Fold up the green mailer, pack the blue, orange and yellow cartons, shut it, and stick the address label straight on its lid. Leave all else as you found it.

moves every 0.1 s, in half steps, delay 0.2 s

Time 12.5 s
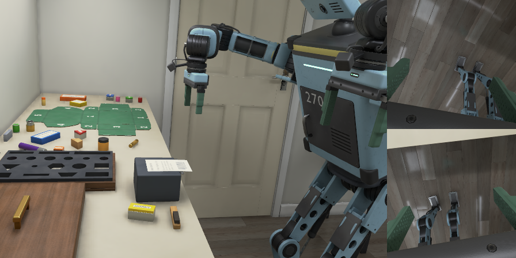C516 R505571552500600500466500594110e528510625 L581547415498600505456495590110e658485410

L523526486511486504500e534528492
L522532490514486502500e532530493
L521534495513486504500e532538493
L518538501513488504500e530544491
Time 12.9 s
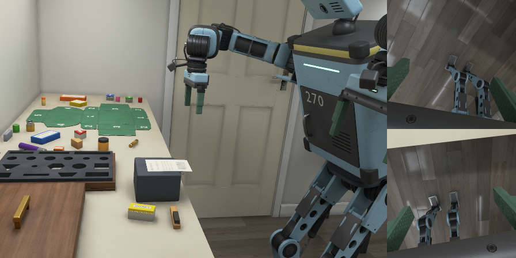C516 R505571552500600500466500594110e528509625 L586552412493599512447486583110e666491409

L515540505515488505500
L510544512518490503500e522550490
L505548519520492503500e514552490
L500548526520492503500e510556490
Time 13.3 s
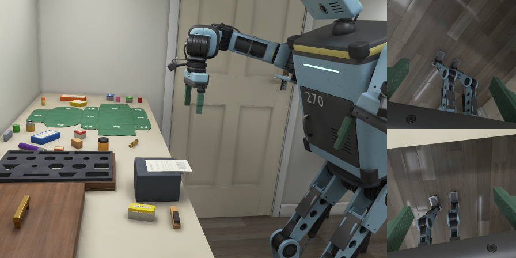C516 R505571552500600500466500594110e528509625 L590561412488597523440475576110e672500407

L494548534520494503500e502556490
L486544536520498503500e494560489
L476542536518498503500e486568487
L466530533513500504500e476560488
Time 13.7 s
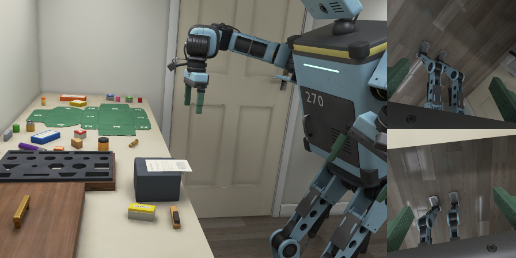C516 R505571552500600500466500594110e528509625 L589571419485592537437462568110e675512405

L460530534514502502500e464562488
L453526537512504502500e453558490
L448520542508508501500e447546491
L447516548506510499500e436540493
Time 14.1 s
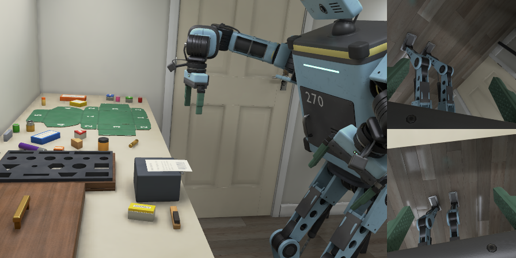C516 R505571552500600500466500594110e528510625 L581579426483586547438453563110e669526402

L447514550504510499500e430534496
L447508550500512498500e427522498
L447504550496514497500e425510500
L449500550494514499500e422504503
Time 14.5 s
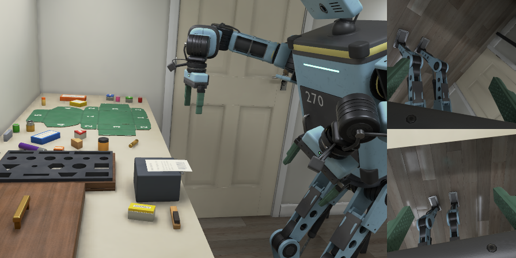C516 R505571552500600500466500594110e528509625 L569582437487584552443451566110e655536401

L452496547490514498500e426494506
L456496545488514498500e423488509
L457492541486514500500e427480512
L461490536484514499500e431474515
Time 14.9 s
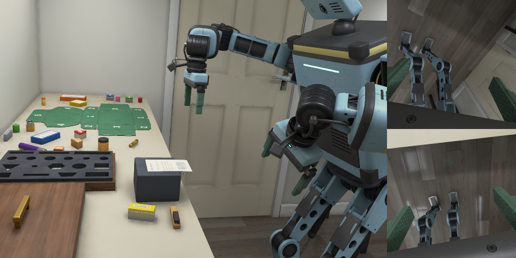C516 R505571552500600500466500594110e528510625 L558582448494588548450456575110e638537401

L465488529482512499500e437466516
L467488525480512499500e438462518
L470486521480510499500e444462519
L471484515480508501500e452460520
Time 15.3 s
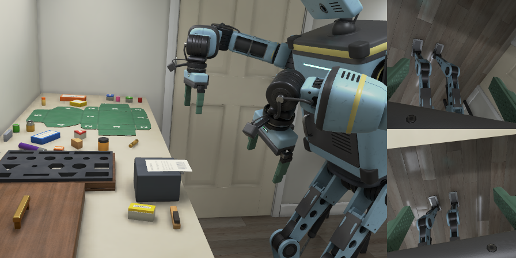C516 R505571552500600500466500594110e528509625 L550580455500593537458467584110e623531404

L476484510480506501500e460458520
L479484507480506501500e464458520
L479486505480506501500e468462519
L481484503481504503500e475462518
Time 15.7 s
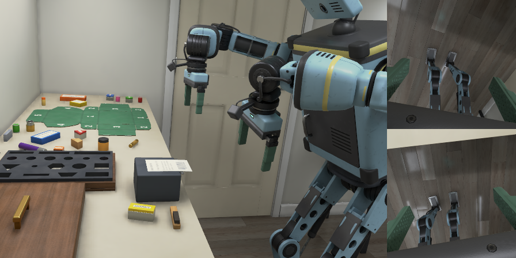C516 R505571552500600500466500594110e528509625 L544576458502598521463481591110e612522409

L486486500484502501500e479468517
L486484498486502502500e483470515
L489490496488502502500e486476514
L490490496489502502500e490480510
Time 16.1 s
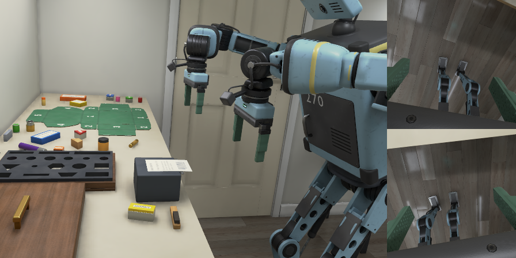C516 R505571552500600500466500594110e528510625 L540573458501600508466493594110e605514413

L494492499492500501500e492484509
L496494499e495492505
L498496500498500500500e497492504
Le500500500
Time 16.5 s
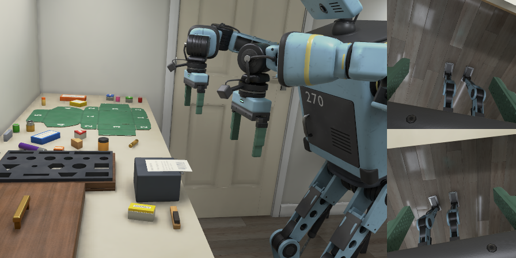C516 R505571552500600500466500594110e528510625 L538571458500600500467500594110e603509415

L500500500
hold
hold
B501499499
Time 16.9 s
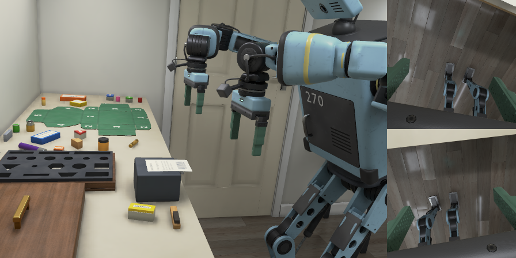C516 R505571552500600500466500594110e528509625 L538571457500600500467500594110e603509416

B504497497
B510493493
B516488488
B522484483
B527480479
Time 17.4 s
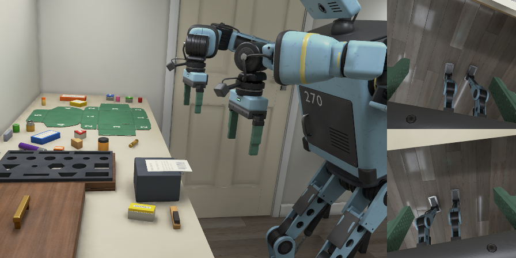C516 R504571554499600500467500594110e527509627 L536571459500600500468500595110e599509417

B531476476
B535472472
B539469469
B543467467
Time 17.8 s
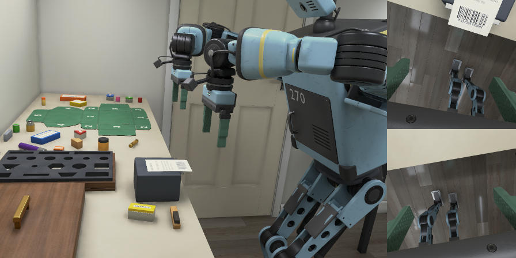C516 R490571567499600500473500596110e518509638 L516571470500600500474500596110e577509424

B545465465
B547463463
B548462461
B549461461
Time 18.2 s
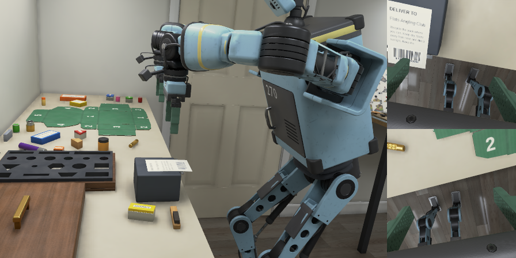C516 R471571590500600500483500599110e506509658 L487571491500600500483500599110e543509439

B550461461
B549461461
B547462462
B546464464
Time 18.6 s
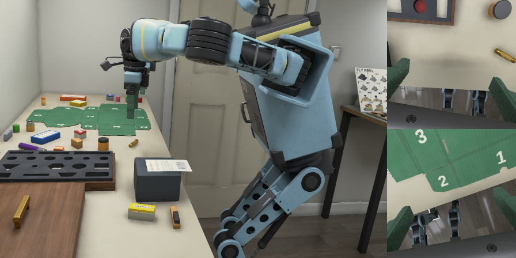C516 R451571620500600500495500600110e494509683 L455571519500600500495500600110e505509461

B544466466
B541469468
B537472471
B533475474
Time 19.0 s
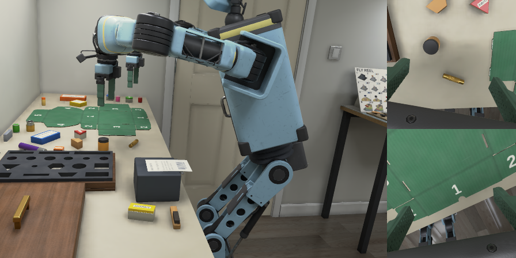C516 R436571650500600500506500600110e486509708 L429571550500600500507500600110e471509486

B528478478
B523482482
B518486486
B513490490
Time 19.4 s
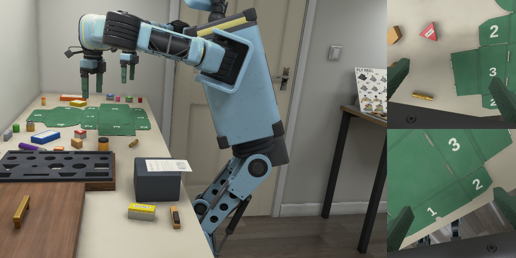C516 R427571672500600500514500599110e482509726 L412571573500600500515500599110e449509506

B507495494
hold
hold
hold
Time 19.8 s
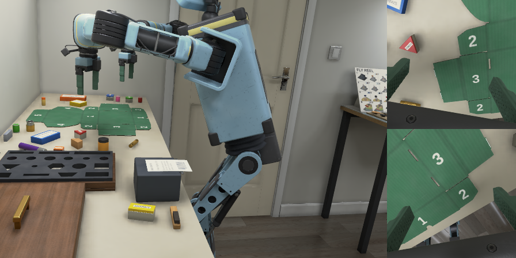C516 R424572682500600500518500598110e481509733 L405571583500600500518500598110e441509514

hold
hold
hold
hold
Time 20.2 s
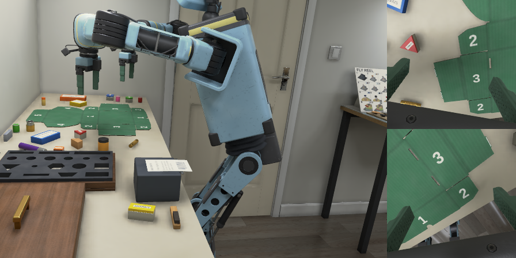C516 R425571681500600500518500598110e481509733 L406571582500600500518500598110e441509514

R480512501500494500485 L502512500500494500485
R455526504500486500461 L502526500500486500460
R434538505500482500500 L500540500500480500500
R424544505500478500460 L500544500502478500460
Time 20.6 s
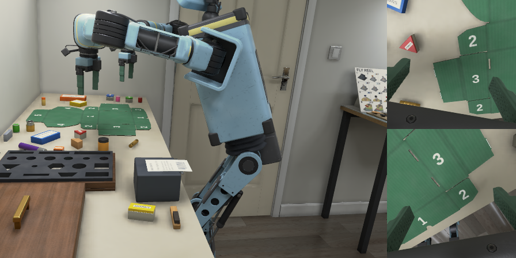C516 R423572681500600500516500599105e480510732 L406572583500600500516500599102e441509514

R418548504498476500469 L504550501502476500471
R414550506498476502460e453534443 L504550499500474500460
R414552506500476502472e452532433 L504550501500474500473
R416552506500476502467 L504548503502476500469
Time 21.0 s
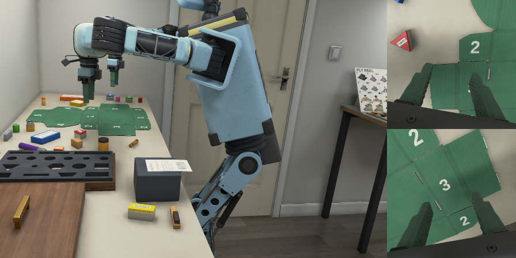C516 R407581682501600499500501600047e471517723 L406581583500600501500499600044e440514514

R426554504500478500500 L504552501500478500500
R443556503500480500500 L502554500500482500500e495518507
R465560500502488502500 L500558502
R484560501 L500560502500498500500
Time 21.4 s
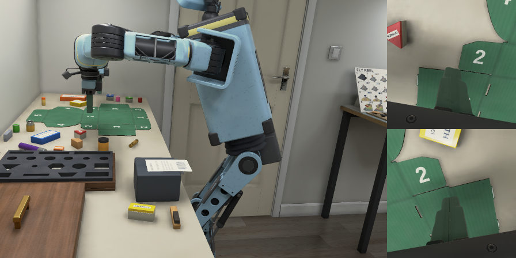C516 R389593684501600499482501598000e461526707 L407593583500600500481500598000e439519515

R492552499 L500554502
R498542498 L500542502
R500524498 L500522502
hold
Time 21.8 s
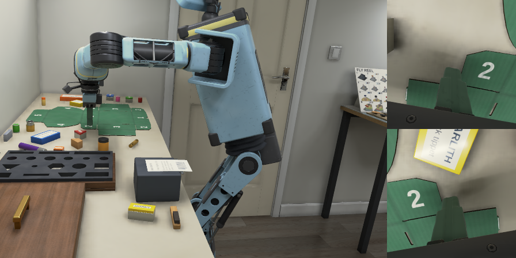C516 R384605684501600500477501597000e458535698 L407605583500600500477500597000e438525517

hold
L500500500
hold
R500502500 L500502500
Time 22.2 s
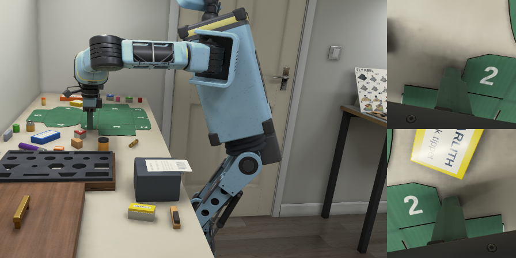C516 R384608683500600500477500597000e458537697 L407608584500600501477499597000e438526517

R500502500 L500504500
R500504500
L500504500
hold
L500504500
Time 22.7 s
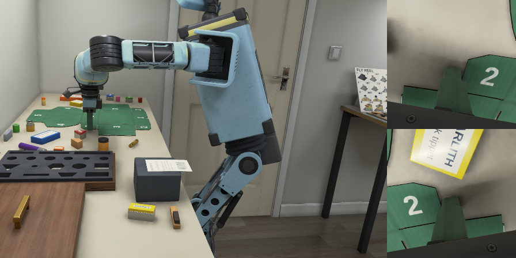C516 R384609684500600500477500597000e458537697 L407609584500600501477499597000e437527517

hold
L500504500
hold
hold
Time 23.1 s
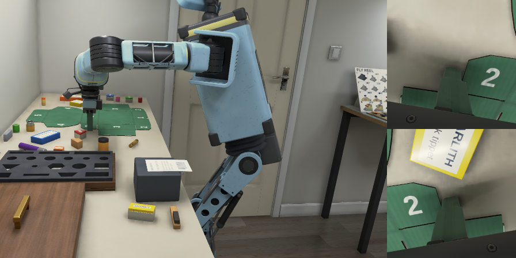C516 R384609684500600500477500597000e458537697 L408609584500600501477499597000e437527518

hold
hold
L498502500
hold
L498504500
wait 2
R500502498 L500502502
R501498496 L499498504
R501498494 L499496506
R501498496
R503498496 L499498504
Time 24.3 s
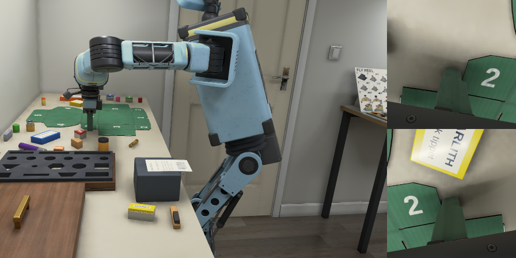C516 R384609683500600500477500597000e458537697 L408610584500600500477500597000e437527518

R503498494 L499500504
R501500496 L499500506
R501502496 L499500506
R501502492 L499500506
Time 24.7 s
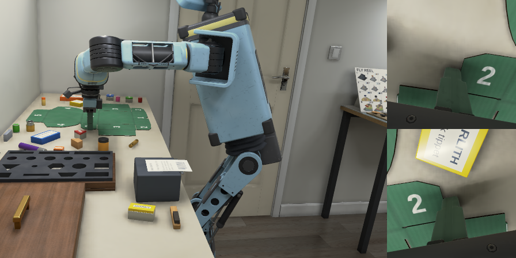C516 R385608682500600500477500597000e458536697 L407609585500600501477499597000e437527519

L499500506
hold
R501500492
hold
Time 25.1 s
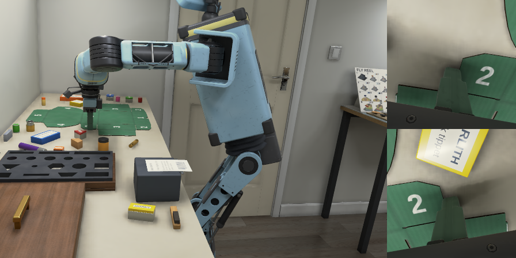C516 R385608682500600500477500597000e458536697 L407609585500600500477500597000e437527519

L499500508
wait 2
R502498490 L499498506
R502492490 L499492508
R502486490 L499486508
R502482488 L498480510
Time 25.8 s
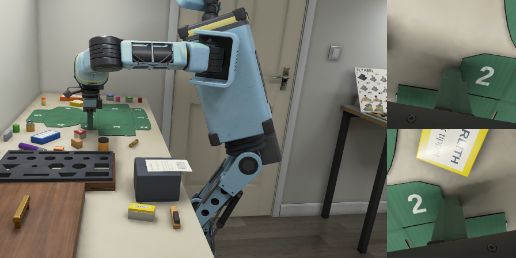C516 R385608682500600501477499597000e458536697 L407609585500600499477501597000e437527520

R503476484 L498474514
R502472488 L498470512
R501472492 L498472512
R504476489 L498476512
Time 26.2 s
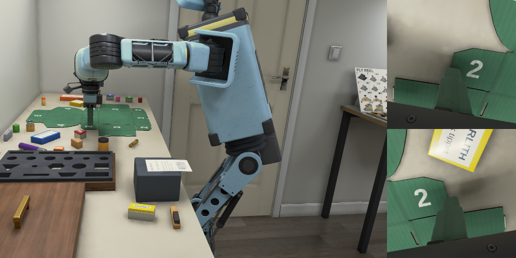C516 R385603680500600500477500597000e458534698 L407604587500600500477500597000e437525520

R502482490 L498482510
R501490492 L499488506
R501496496
hold
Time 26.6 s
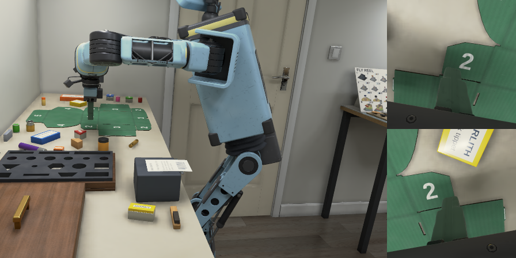C516 R385599678500600500477500597000e458531700 L407599589500600500477500597000e436523521

hold
R500500500
R500496500 L500496500
R500474500 L500472500
R499456504 L501454496e506472491
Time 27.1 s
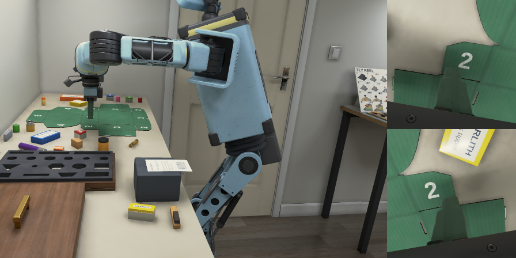C516 R386598677500600500477500597000e458531700 L406599589500600501477499597000e436523521

R495480517 L504478476500498500500e510482477
R493522529 L507520459502498500500e514506464
R494554521 L503552468
R495556507 L500560488
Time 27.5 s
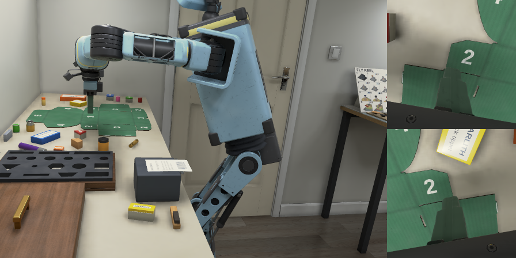C516 R385594680500600500477500597000e458528700 L407594586500600501476499597000e437519519

R500558500 L500562498
R500548498 L500552502
R500530498 L500532502
R500514498 L500516500
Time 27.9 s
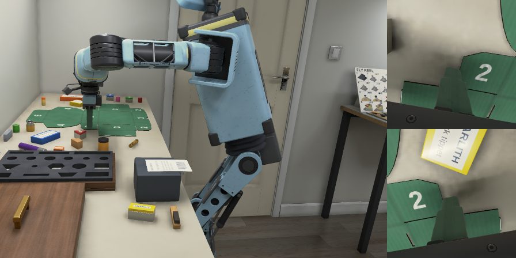C516 R384606682500600500477500597000e458535698 L407607583500600502476499597000e438526516

R500504500 L500506500
R500502500 L500504500
hold
hold
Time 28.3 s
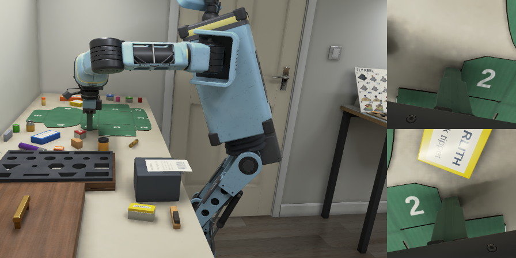C516 R384609682500600500477500597000e458538696 L407610583500600502476498597000e438528517

R500502498 L500502502
R501498496 L497500504
R501498494 L497498506
R501498496 L497498508
R500498498
R501498496
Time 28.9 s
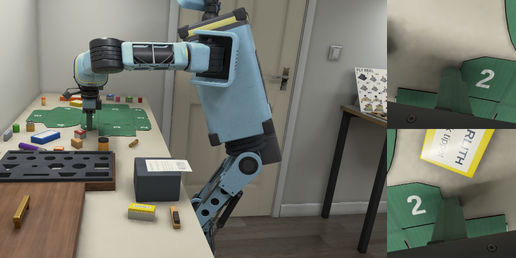C516 R385609681500600500477500597000e458538697 L407610584500600501476499597000e438528517

R501500494 L499500506
R501500492
hold
hold
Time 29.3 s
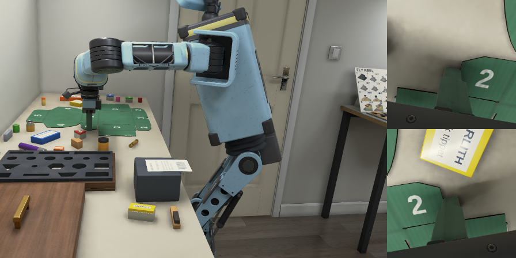C516 R385608681500600500477500597000e458537697 L407610584500600501476499597000e437528518

hold
L499498506
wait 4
R501496492 L499494508
R502492490 L499490508
R502486490 L499484508
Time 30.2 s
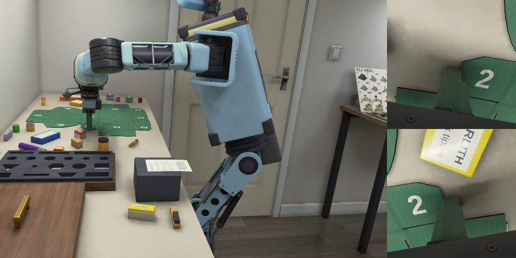C516 R385608681500600501477499597000e458537697 L407610584500600501476499597000e437528518

R502482488 L498480510
R502478486 L498474512
R503474482 L498470514
R504472478 L497470518
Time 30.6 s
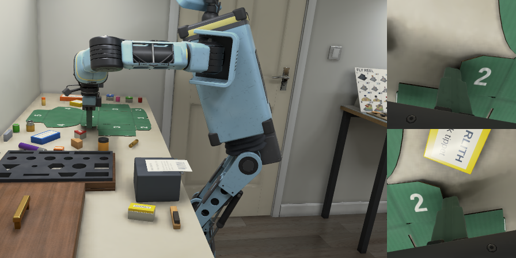C516 R385605681500600501477499597000e458536698 L407606585500600500476500597000e437527518

R504476478 L499474520
R503486480 L497482518
R503492484 L498490514
R502498486
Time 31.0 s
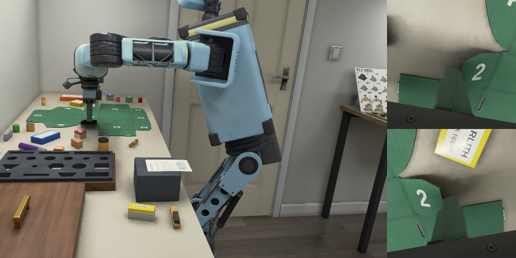C516 R385599678500600501477499597000e458532699 L406600587500600500476500597000e437524519

hold
hold
R497510504 L503506496
R496516513 L507512485
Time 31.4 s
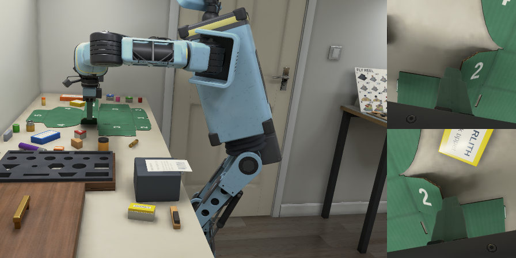C516 R385598678500600501477499597000e458532699 L406599588500600501476499597000e437524519

R495522517 L508522479
R495526517 L505526481
R498532512 L504530487e503506494
R499530508 L501528492
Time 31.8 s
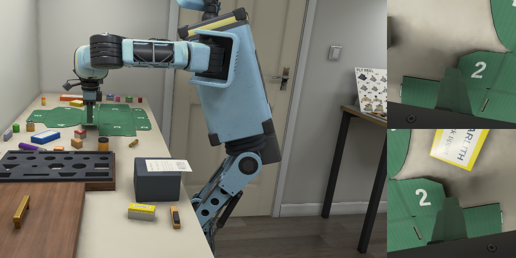C516 R384601681500600500477500597000e458534699 L407603584500600502476498597000e438525517

R499522504 L498522500
R500516498 L500518502
R501508492 L499508508
R504500489 L498500512
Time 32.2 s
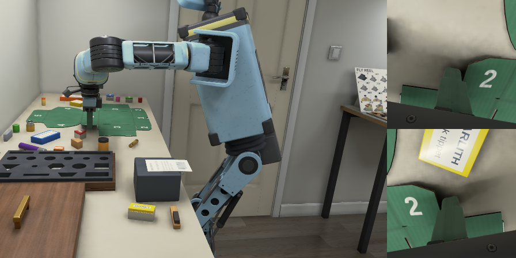C516 R384607682500600500477500597000e458537697 L407608583500600502477498597000e438527516

R504488489 L498488512
R502478490 L498478510
R503472484 L497470516
R503470480 L495468519
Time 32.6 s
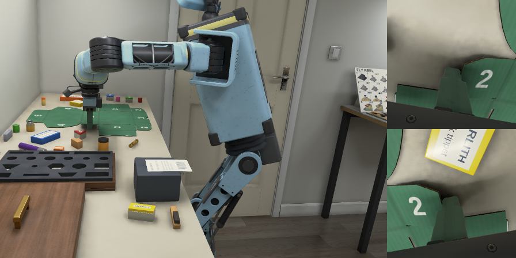C516 R385606680500600500477500597000e458537697 L407607585500600501476499597000e438527518

R507468473e499476506 L493466529
R508468463e498474502 L492466537
R510472455 L490470545
R511478447 L489478551
